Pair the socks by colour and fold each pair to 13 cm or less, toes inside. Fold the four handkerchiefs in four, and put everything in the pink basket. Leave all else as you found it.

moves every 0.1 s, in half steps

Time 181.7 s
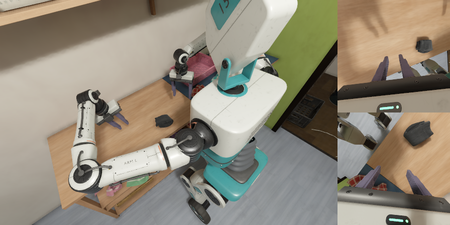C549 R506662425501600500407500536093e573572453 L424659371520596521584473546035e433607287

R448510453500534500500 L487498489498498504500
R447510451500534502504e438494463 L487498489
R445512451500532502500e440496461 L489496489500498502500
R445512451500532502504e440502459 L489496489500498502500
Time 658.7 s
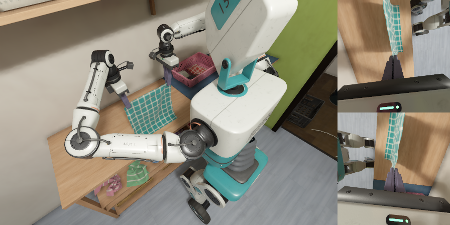C549 R487631419496600500439497579002e563559438 L437631380504600507562503421002e432590305

R470530534508500506500 L472530537506500504500
R470532536508500506500 L472532539508500504500e497506514
R470534540506500504500 L470534540508500506500e497506514
R470534540506500504500 L468534540508500506500e497510516
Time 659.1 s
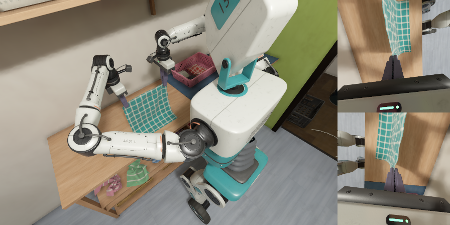C549 R480638427492600505439491579002e559563439 L431638389500599511561509421002e431591309

R470536538508500506500 L468536538508498504500e497512516
R470536536508500506500 L470536536508498504500
R472534537508500506500 L474534537508500506500
R474534535506500506500e484514499 L474534535508500506500
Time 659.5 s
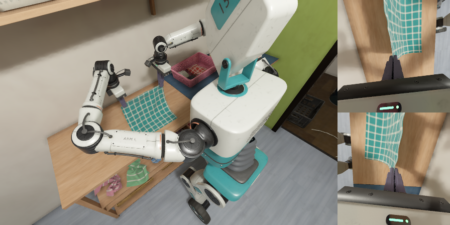C549 R474646436488599510440485578002e555567440 L424646397497599516562515423002e431594312

R476534533506502506500e484514499 L474534531508500506500
R476534529508502506500 L476534529508500506500
R476532529508500504500 L478532531506500506500
R476532529506500504500 L478532531506500504500
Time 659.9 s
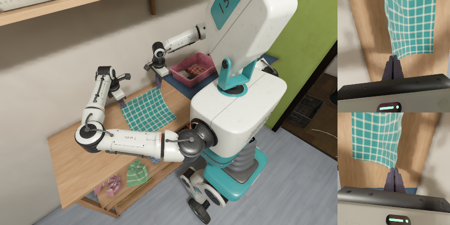C549 R469653442485598514441479578002e552571440 L419653403493598521561521423002e430598315

R478534529506500506500 L476534529508498504500
R479534525508500506500 L479534525508498506500
R481532525508500506500 L481532525508500506500
R481532525508500506500 L481532525508500504500
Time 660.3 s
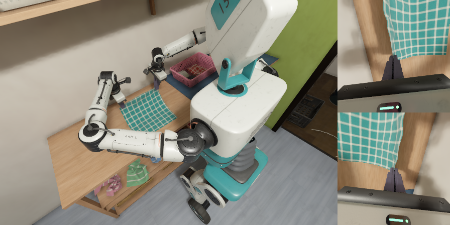C549 R464661448481596520442473577002e549576441 L414661410488596526560527425002e430601318

R483530523506500504500 L483530521506500504500
R489518513504500502500 L489518511504500504500
L498506504
hold
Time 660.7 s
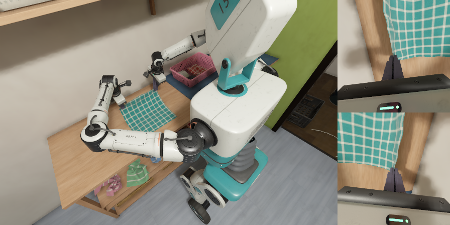C549 R462666452479595522443469576002e547578441 L412666413486595529560531426002e430604319

hold
hold
hold
hold
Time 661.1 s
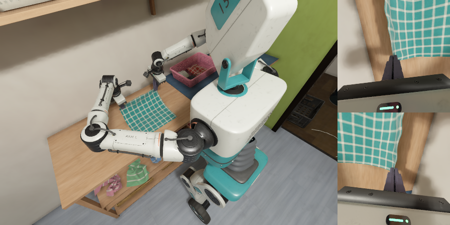C549 R462665452479595522443469576002e547578441 L412665413486595529560531426002e430604319

hold
hold
hold
hold
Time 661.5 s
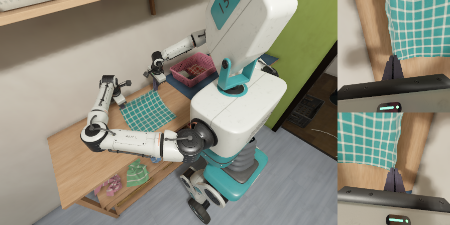C549 R462665452479595522443469576002e547578441 L412665413486595529560531426002e430604319

hold
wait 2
R513500483502500502500 L511500485502500502500
R524502467 L520500471
R528500461504500502500 L524500463504498504500
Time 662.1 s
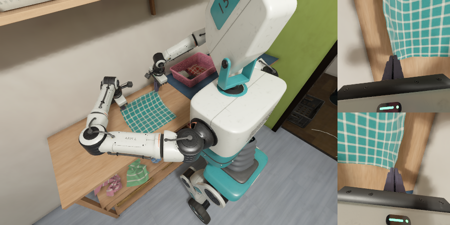C549 R464665448478595523443468576002e549575441 L414665410485594530559532426002e430604315

R528502463504500502500 L524502465
R528504461504500502500e509468484 L526504465502500502500
R528506461e507468480 L526504463502500504500
R526510459504500502500e503474480 L526510461504500504500
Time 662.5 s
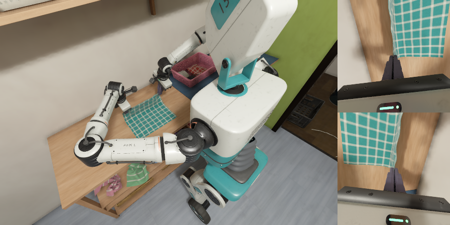C549 R469666441476593526443465575002e551568437 L419666403482593531559535428002e430604305

R526514461504500504500e501478480 L526516461504500502500
R526522461504500504500e497480478 L526524461504500502500
R526528459504500502500e489486473 L526528461504500504500
R526530461504500502500e486488471 L524530461504500504500
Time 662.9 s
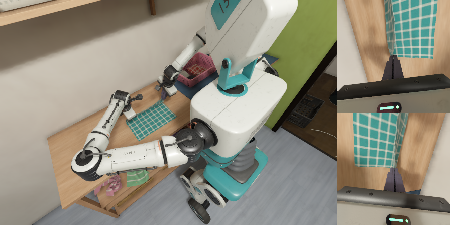C549 R476671431473592529445460573002e551564432 L425671393479591535558540429002e431607295

R524530465504500502500e485492473 L524530463504500502500
R522528467504500502500e487502485 L524528467504500502500
R522526469504500504500e486512497 L522526469504500502500
R520524471504500504500e486512497 L518526471
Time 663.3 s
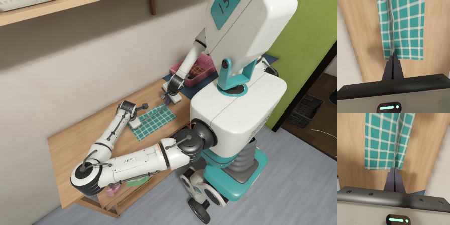C549 R481677423471590532446457572002e548564429 L430677385477590538557544431002e433609286

R517524473504500502500e484516499 L515524473502500502500
R515524477504502502500e484524505 L515524475504500504500
R515524477504500502500e484522501 L517524477
R515522477504500502500e486522501 L517524479504500502500
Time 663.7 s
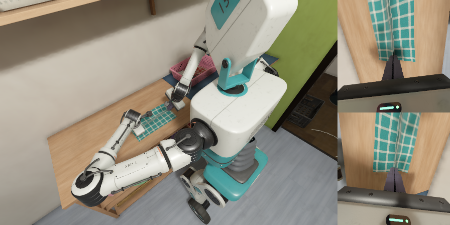C549 R485682418469589535447454571002e544568429 L434682380475588540556546431002e435611280

R515522481504500504500e485528509 L515522481504500502500
R515522483e487534515 L513522483504500502500
R513518485504500502500e489536517 L511518485504500502500
R507512490 L507512490502500502500
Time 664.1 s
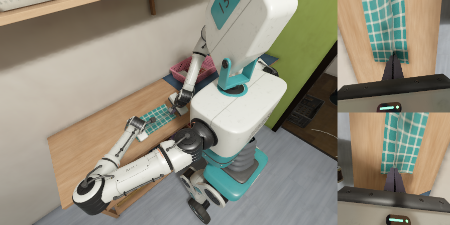C549 R487686414468587537448451570002e541575432 L436686376474587542555549433002e437613276

hold
hold
L500500500
hold
R502500500
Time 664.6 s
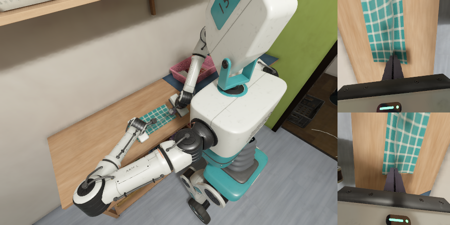C549 R488687413467587538448450569002e541576432 L437687375473586542555550433002e437613276

R504500496 L504502494
R506502492 L509502488
R507502490 L509502488
R506502492500500500510 L506502492500500500510
